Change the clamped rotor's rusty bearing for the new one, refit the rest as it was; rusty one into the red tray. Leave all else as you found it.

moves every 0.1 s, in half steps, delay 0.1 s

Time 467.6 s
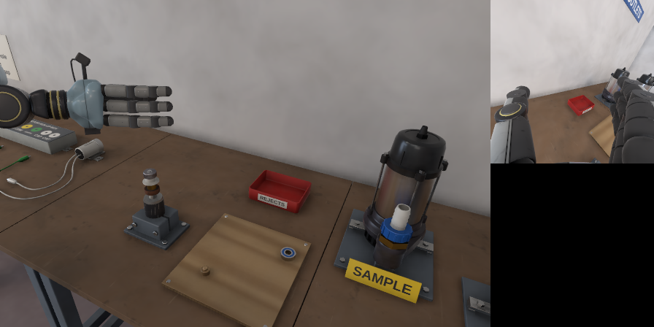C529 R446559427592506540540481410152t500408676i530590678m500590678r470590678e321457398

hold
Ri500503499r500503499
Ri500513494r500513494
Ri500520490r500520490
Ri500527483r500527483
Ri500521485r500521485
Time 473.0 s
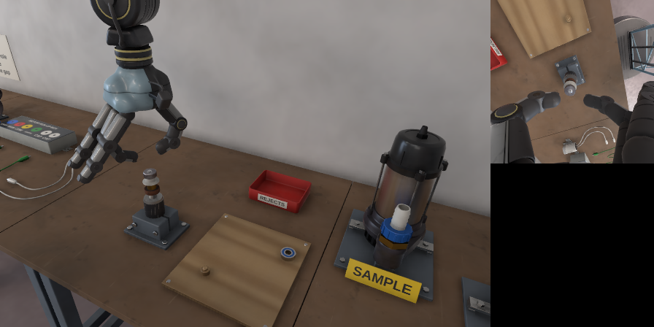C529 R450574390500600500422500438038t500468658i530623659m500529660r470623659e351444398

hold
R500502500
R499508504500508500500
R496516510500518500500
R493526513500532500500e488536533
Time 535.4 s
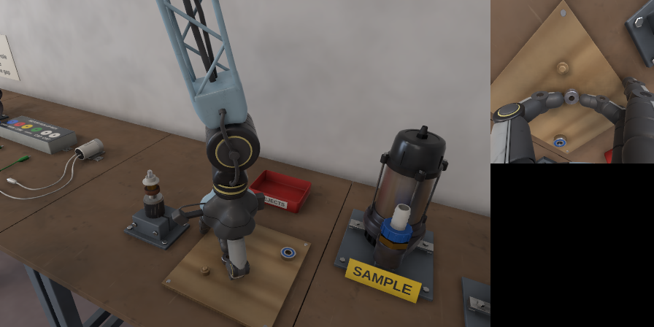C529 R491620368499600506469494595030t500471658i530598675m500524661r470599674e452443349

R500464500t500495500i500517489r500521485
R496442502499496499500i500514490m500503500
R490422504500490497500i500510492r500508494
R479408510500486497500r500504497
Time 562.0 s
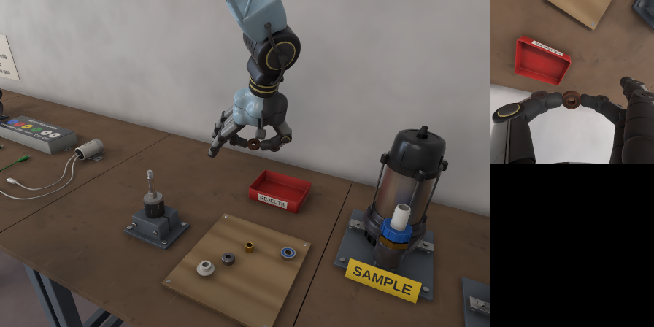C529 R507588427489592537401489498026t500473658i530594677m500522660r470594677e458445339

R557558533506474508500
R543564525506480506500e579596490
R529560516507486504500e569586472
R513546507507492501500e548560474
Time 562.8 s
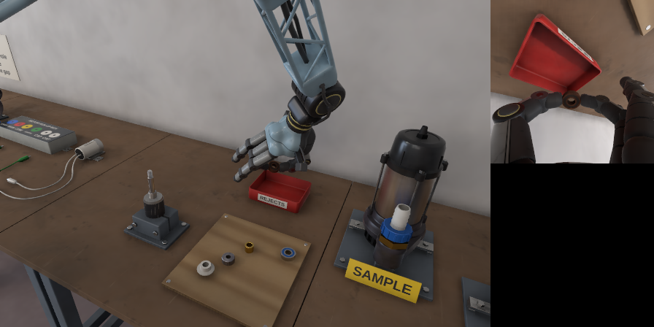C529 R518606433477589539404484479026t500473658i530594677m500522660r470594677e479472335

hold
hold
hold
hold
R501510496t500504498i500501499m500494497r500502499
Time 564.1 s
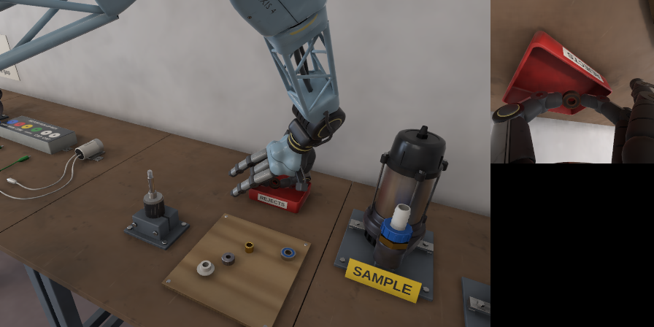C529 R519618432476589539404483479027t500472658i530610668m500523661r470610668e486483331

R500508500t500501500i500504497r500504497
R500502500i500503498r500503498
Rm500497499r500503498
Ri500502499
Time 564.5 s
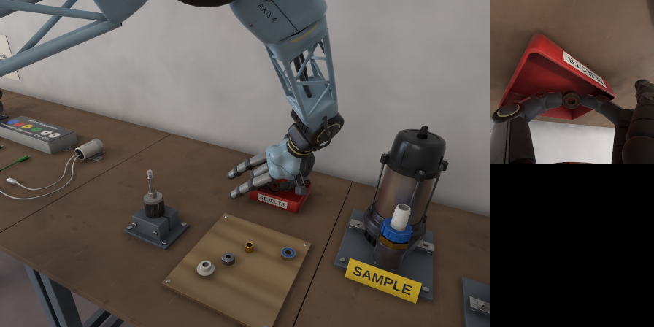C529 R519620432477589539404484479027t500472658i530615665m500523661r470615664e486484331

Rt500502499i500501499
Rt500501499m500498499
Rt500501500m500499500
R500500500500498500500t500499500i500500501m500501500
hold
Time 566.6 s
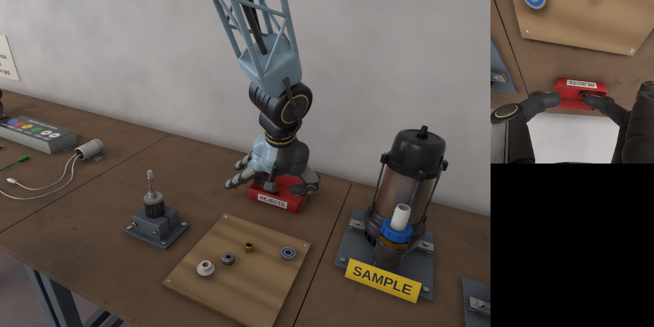C529 R521604402519592534412501547038t500468658i530621660m500530660r470619662e461447328

R507502415486564509500i500503497r500503497
R510506418479558522500r500506494
R507510423475552534500
R506516431475542537500i500503497
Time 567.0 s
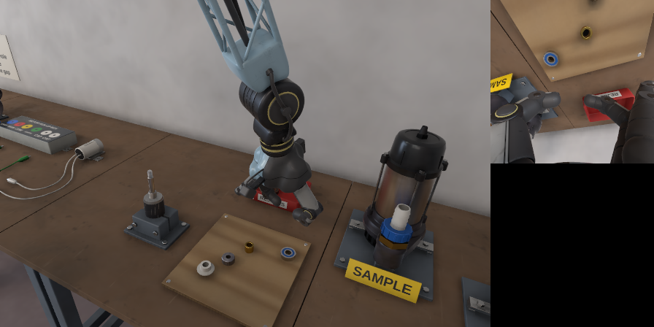C529 R522604383516598514440498580038t500468658i530620661m500530660r470618663e453442341

R506522436477532533500
R503526456484520523500i500503497
R501526476490512513500i500503497
R500520492i500503497
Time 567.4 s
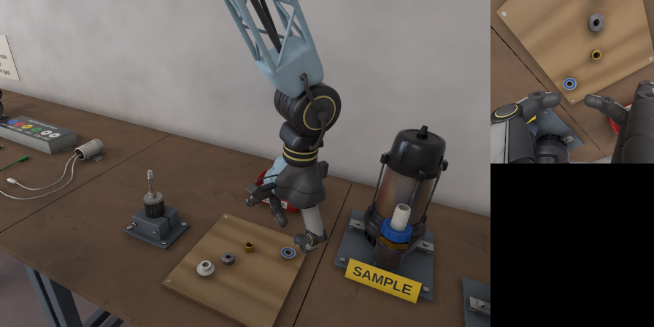C529 R523609373500600502456498590038t500468658i530618663m500530660r470619662e458448346

R499514499i500506494
R500508500
hold
hold
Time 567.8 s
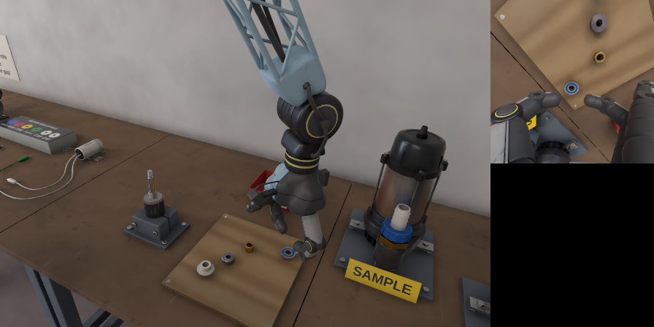C529 R523611373499600501456499590038t500468658i530619662m500530660r470619662e459450347

hold
hold
R499510501t500497500m500502500
R497520500
R497530500
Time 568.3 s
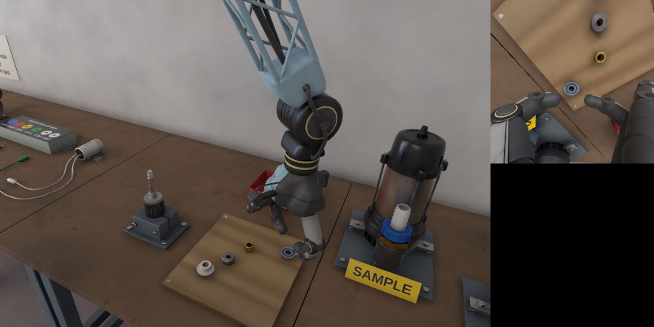C529 R522614373500600501456499590041t500467658i530619662m500531660r470619662e460451348

R497530500
R499526501
R500518500
R500512500
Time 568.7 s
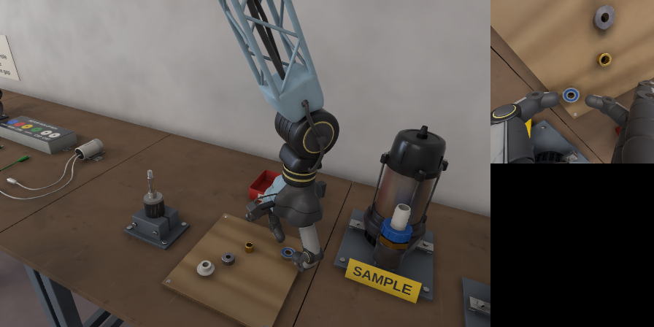C529 R522619373499600501456499590043t500466658i530619662m500532660r470619662e462454349

R500508500
hold
hold
hold
hold
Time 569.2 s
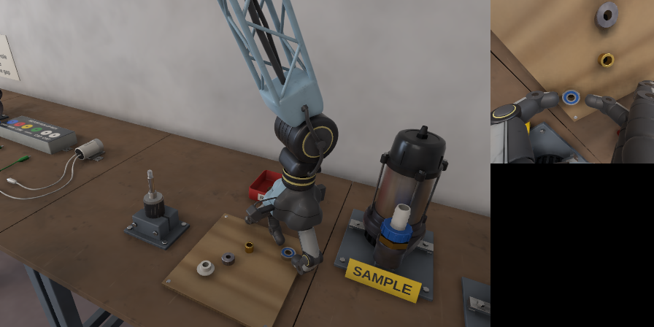C529 R522620373499600501456499590043t500466658i530619662m500532660r470619662e463455349

hold
Rt500506500m500497500
Rt500507500m500495500
Rm500495500
Rt500504500m500495500
Rm500495500
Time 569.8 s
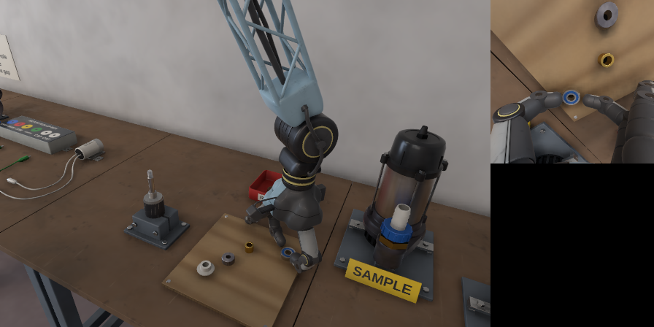C529 R522620373499600501456499590031t500472658i530619662m500527660r470619662e463455349

Rt500502500m500495500
Rt500503499m500495500
Rt500504499m500495500
Rt500500499m500498499
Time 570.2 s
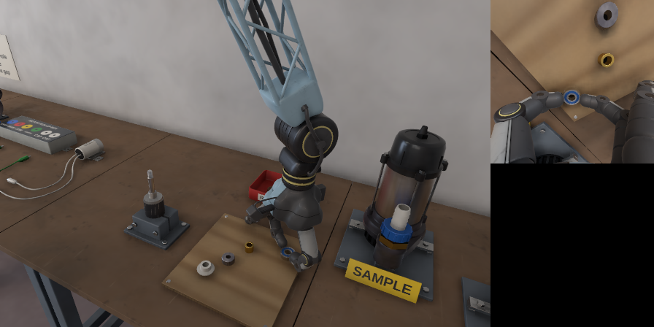C529 R522620373500600501456499590025t500474658i530619662m500522660r470619662e463455349

Rt500501498i500503497m500496497r500503497
R500500500i500501499r500501499
R500498500t500503499i500500499m500495499r500500499
R500496500t500504499i500500499m500495499r500500499
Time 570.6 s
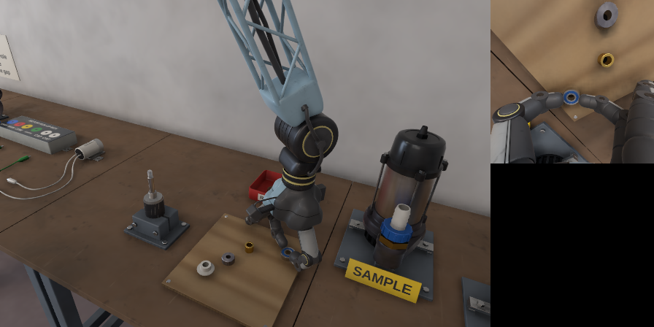C529 R522620373499600501456499590024t500473657i530616665m500521659r470616664e463455349

R500492500i500499500r500499500
R500488500t500505498m500493497r500501500
R500484500t500506498i500501499m500492496r500501499
R499476499i500502499m500491496r500500499
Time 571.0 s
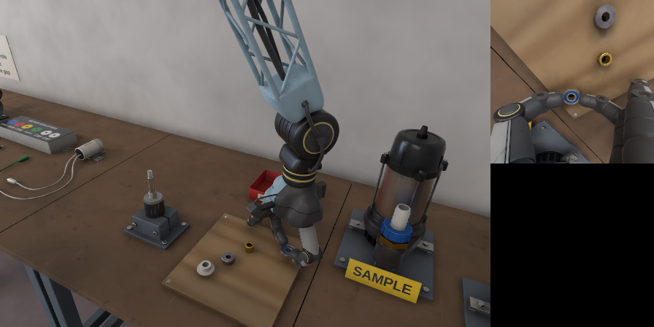C529 R522618373500600501456499590024t500474658i530609669m500521660r470613667e462453348

R497462500501500499500t500507498i500501499m500490496r500496503
R492440503503502491500i500501499m500489495r500492505
R482420505507502484500i500499501r500492505
R469408509508502480500i500495503r500496502
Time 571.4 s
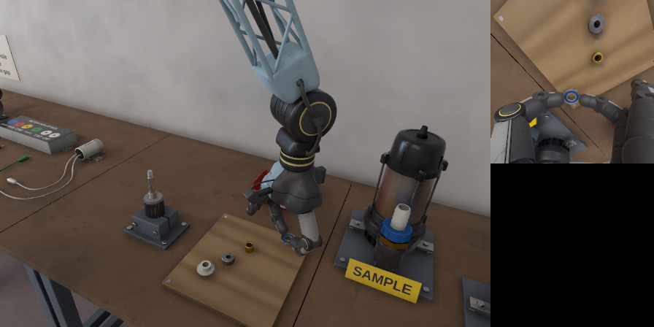C529 R521606373506600504457499590023t500474659i530610669m500521660r470605672e453443345

R459406511509502479500r500496502
R447410515508500483500i500497502r500496502
R437416517507500490500i500497502r500495502
R428426520504502498500r500496502
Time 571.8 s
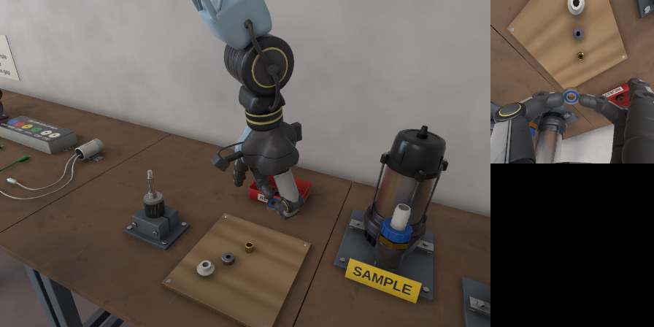C529 R510586376519598510457499590023t500474659i530605672m500521660r470600674e433427340

R423436523499502507500i500499500r500496502
R418442524495502514500r500495502
R414448526493502519500t500507496i500499500r500497501
R409456526492502520500i500496502r500498501
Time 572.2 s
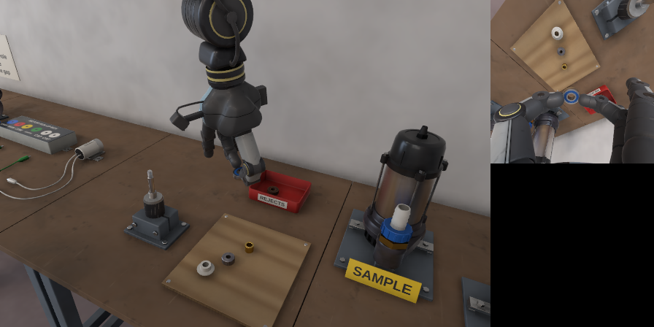C529 R492573382512599508459497591023t500474659i530603673m500521660r470595676e416419338

R406464526489502520500
R403470529489502517500i500496502
R403478529493502513500
R400486529i500497501
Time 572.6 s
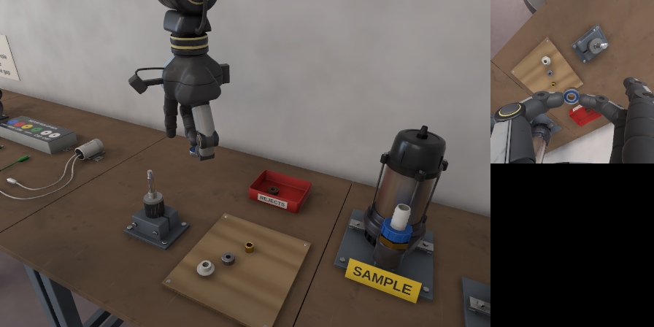C529 R471566387501600502461499592023t500474659i530599675m500521660r470595677e405415337

R399496528499502504500
R413506524i500497501
R432518518
R458524512
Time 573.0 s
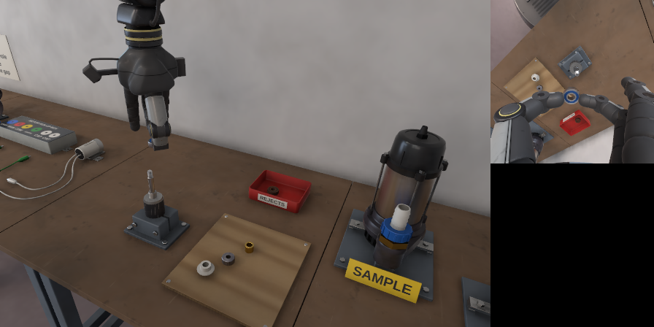C529 R452567393500600501462499592023t500474659i530595676m500521660r470595677e398413336

R480524506
R494520503
R500514500
R500508500
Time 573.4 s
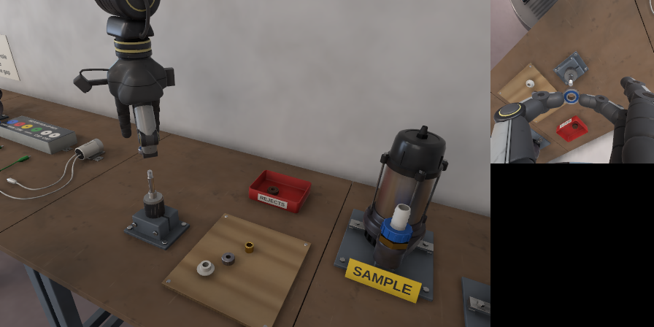C529 R449572394499600501462499592023t500474659i530595676m500521660r470595677e399414339

hold
hold
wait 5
R501512499
R501526499
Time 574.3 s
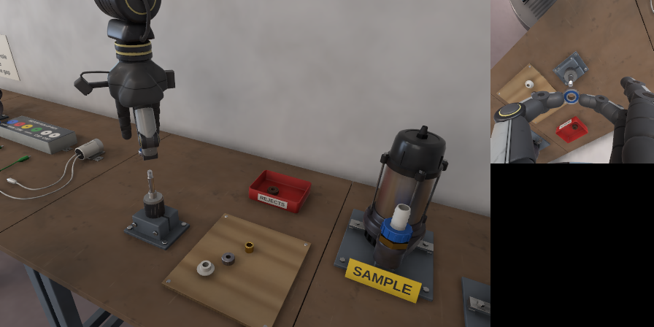C529 R449572394499600502462498592023t500474659i530595676m500521660r470595677e400414339

R501536499
R500536497
R500528500
R500520500500498500500
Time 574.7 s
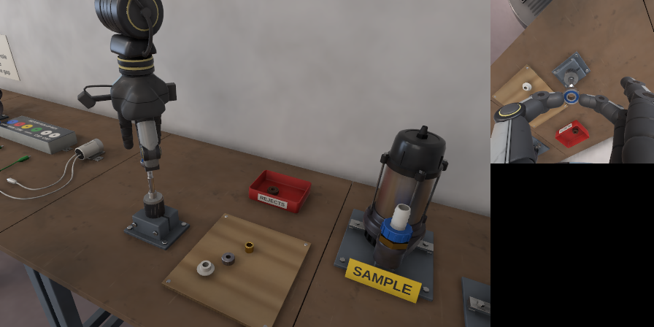C529 R449580393499600501462499592023t500474659i530595676m500521660r470595677e405417344

R500512500500484500500
R500508500500470500500
R500506500500464500500
R499506499500466500500
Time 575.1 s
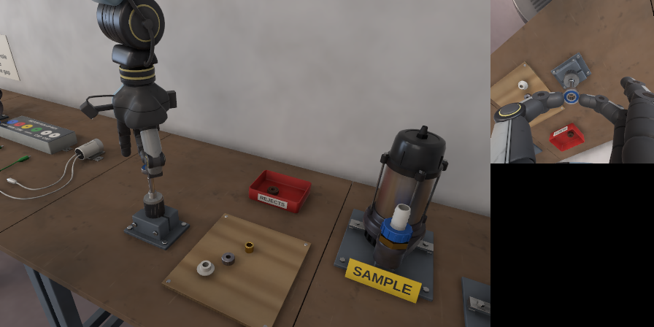C529 R449583393499600501448499586023t500474659i530595676m500521660r470595677e408418345

R499506499499472499500
R499508499499476499500
R497508500499486499500
hold
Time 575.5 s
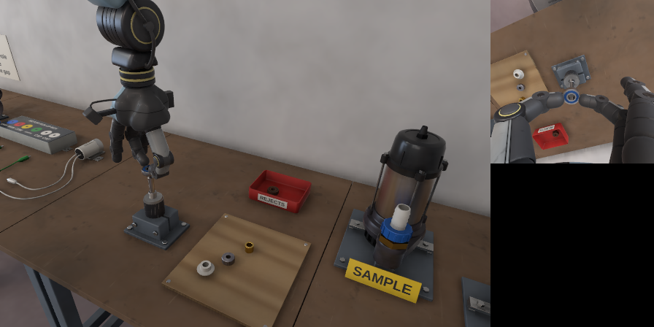C529 R449583393500600500432500574024t500474658i530595676m500521660r470595677e409418345

hold
R500504500500498500500t500505498m500492497
R500502500t500502499m500497499
R500502500500498500500t500499500m500500501
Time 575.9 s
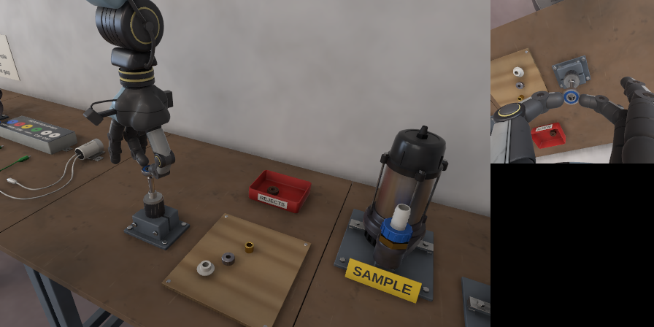C529 R449583393500600500431500573024t500474658i530595676m500521660r470595677e409418345

R499500499m500501500
Rt500499500
R500500500t500498500m500502500
R501494501t500496500m500504500
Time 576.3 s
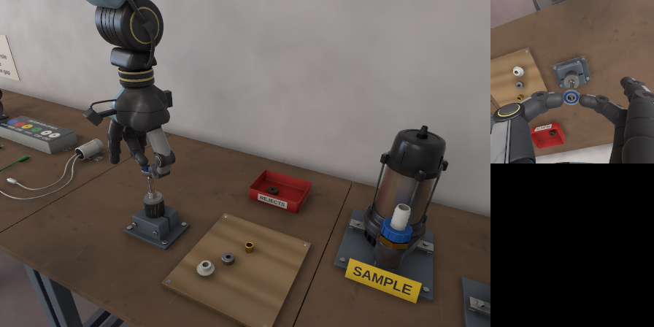C529 R449583393500600500431500572025t500473658i530595676m500522660r470595677e409418345

R500484500t500497500i500504498m500504500r500504498
R501472499i500515492m500504500r500516491
R507462498i500517491r500517491
R530450492i500516490r500516490
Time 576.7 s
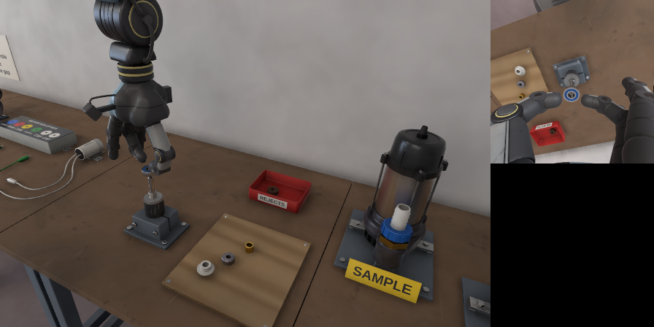C529 R449579393500600500431500572033t500470658i530604672m500526660r470604672e405416341

R556446482t500501500i500515489r500514489
R581462473501500501500t500501500i500512491r500511491
R600486468r500509493
R605510465504502498500i500503497
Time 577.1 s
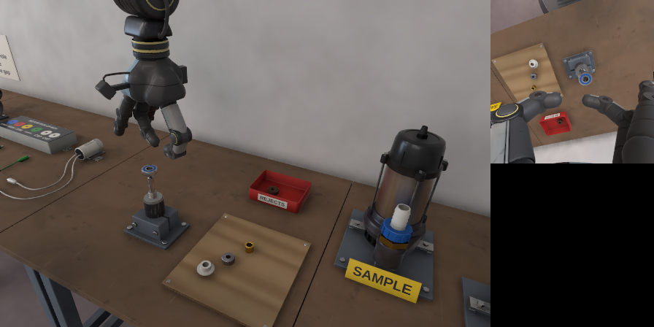C529 R463570389500600501431499572033t500471658i530623659m500527660r470621660e407415336

R604526467506502494500e555518509
R597542468507500490500i500503497
R589556471508500489500
R581570473507502490500
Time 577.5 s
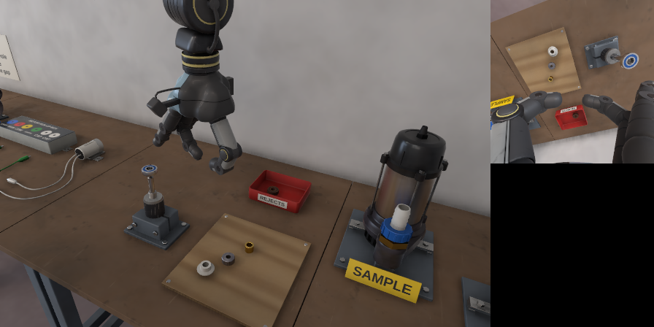C529 R485576382503600505431499572033t500471658i530621660m500527660r470625657e421421338

R570582476504500496500i500505496
R556594482499500504500
R544600486495500511500i500502498
R527592492495500511500
